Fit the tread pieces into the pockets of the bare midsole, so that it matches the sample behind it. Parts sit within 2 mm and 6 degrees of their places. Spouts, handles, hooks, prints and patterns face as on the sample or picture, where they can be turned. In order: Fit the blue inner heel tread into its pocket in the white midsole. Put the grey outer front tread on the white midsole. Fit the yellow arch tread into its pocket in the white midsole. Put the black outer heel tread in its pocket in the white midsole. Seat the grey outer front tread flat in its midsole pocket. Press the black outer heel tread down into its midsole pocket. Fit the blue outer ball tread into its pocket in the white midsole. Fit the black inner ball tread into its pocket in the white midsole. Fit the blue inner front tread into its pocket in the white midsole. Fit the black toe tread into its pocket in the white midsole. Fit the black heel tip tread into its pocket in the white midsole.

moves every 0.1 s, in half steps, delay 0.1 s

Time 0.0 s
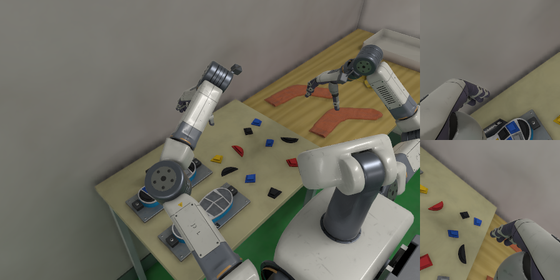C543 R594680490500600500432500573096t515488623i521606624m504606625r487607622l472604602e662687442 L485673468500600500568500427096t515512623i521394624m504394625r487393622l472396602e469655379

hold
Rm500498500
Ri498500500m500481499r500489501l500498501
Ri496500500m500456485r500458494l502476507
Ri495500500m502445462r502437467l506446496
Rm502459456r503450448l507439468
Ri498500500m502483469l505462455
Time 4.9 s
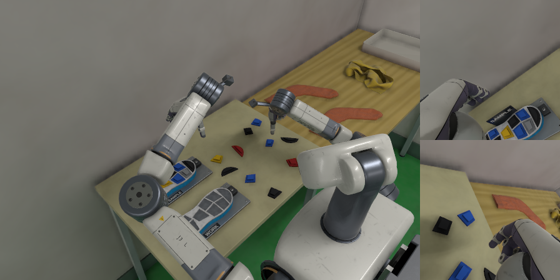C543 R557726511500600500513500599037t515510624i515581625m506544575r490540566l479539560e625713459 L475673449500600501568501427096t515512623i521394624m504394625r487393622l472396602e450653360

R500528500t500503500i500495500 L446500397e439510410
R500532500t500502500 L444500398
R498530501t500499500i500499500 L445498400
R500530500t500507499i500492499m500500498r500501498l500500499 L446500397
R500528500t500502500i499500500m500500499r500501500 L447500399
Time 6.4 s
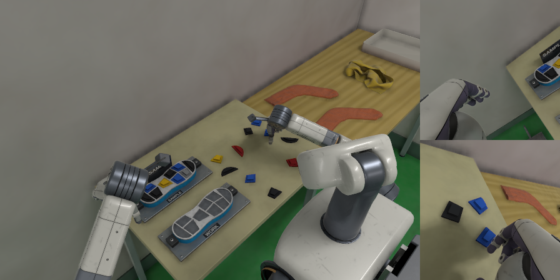C543 R556741510500600500513500599025t515519624i515575625m506544574r490540566l478539559e627718455 L438673377500600501568500427096t515512623i521394624m504394625r487393622l472396602e434666289

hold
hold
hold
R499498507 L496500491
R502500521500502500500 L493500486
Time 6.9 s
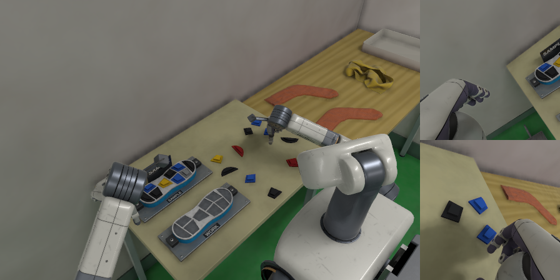C543 R556742511500600500513500599025t515519624i515575625m506544574r490540566l478539559e627718455 L438673377500600500568500427096t515512623i521394624m504394625r487393622l472396602e434666289

R503500541500504500500 L485500474
R504500556500504500500 L478500462
R502500566500504500500 L470500445
R503500563500504500500 L467500438
R503500550502504499500 L469500442
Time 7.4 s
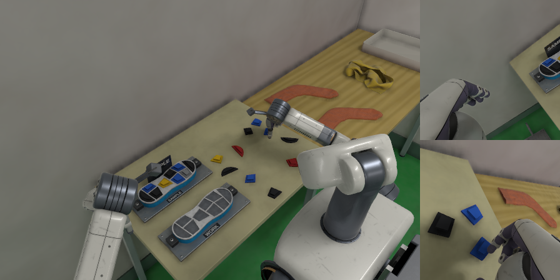C543 R557742523500600499515501599026t515519624i515575625m506544574r490540566l478539559e621716458 L433673368500600500568500427096t515512623i521394624m504394625r487393622l472396602e438668278

R503500532 L474500453
R501500515 L486500471
hold
hold
hold
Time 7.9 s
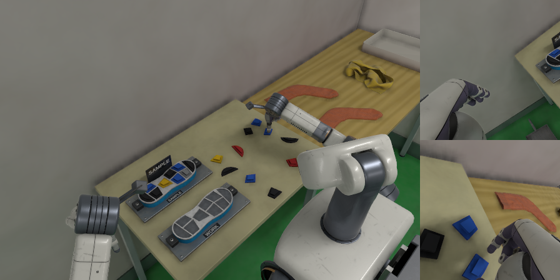C543 R557742529500600500517500599026t515519624i515575625m506544574r490540566l478539559e619716459 L428673359500600500568500427096t515512623i521394624m504394625r487393622l472396602e441669271

L500500500
R500502500t500505500i500497500
R499512498
R499522498500502500500
R500524500t500503500i500497500e504502498
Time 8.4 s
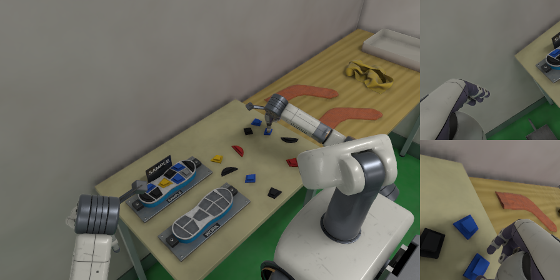C543 R557744529500600500517500599020t515523624i516572625m506544574r490540566l478539559e620717458 L428673359500600500568500427096t515512623i521394624m504394625r487393622l472396602e441669271

R501520502t500503500
R501510502i500497500
R499506498t500503500i500497500
Rt499503500i499497500
Rt500503500i499497500
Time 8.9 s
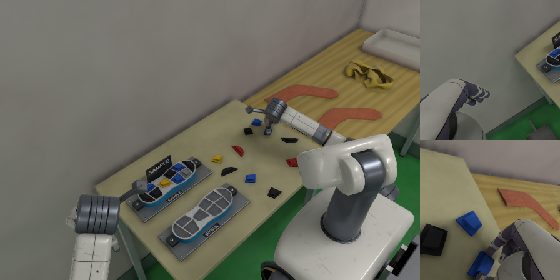C543 R557747529500600500518500598015t515526624i516569625m506544574r490540566l478539559e620717458 L428673359500600500568500427096t515512623i521394624m504394625r487393622l472396602e441669271

Rt500498500i500497500
Ri500496500
hold
Ri500498500
Rt500505499i500496499r500500499
Rt501510498i501492498m500500497r500500497l501501498
R500502500t501513497i502488496
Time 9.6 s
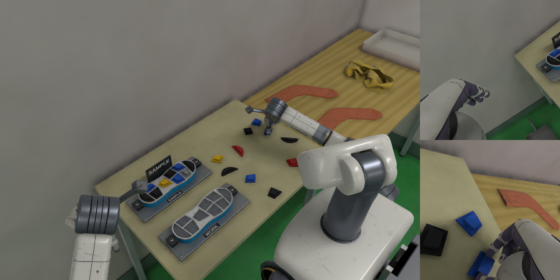C543 R557747529500600500518500598013t515527624i515566625m506544573r490540565l479539559e620717458 L428673359500600500568500427096t515512623i521394624m504394625r487393622l472396602e441669271

Rm500500497r500500497l501501497
Rm500500497r500500497
Rt501512497m500500497r500500497l500500498
Rm500500497r500500497l500500498
Rm500500497r500500497l500500498
R498500501
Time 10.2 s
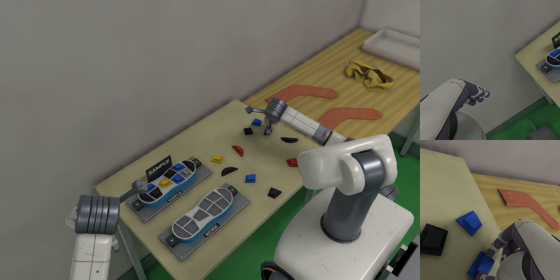C543 R557747529500600500518500598012t515527624i516565625m506544568r490540560l479540554e620717458 L428673359500600500568500427096t515512623i521394624m504394625r487393622l472396602e441669271

R496490497498498501500m500500497r500501497l500501498
R493478490498492501500
R480460474500482500500
R465448453500470500500m500501498r499501499l500501499
R445446427500452500500
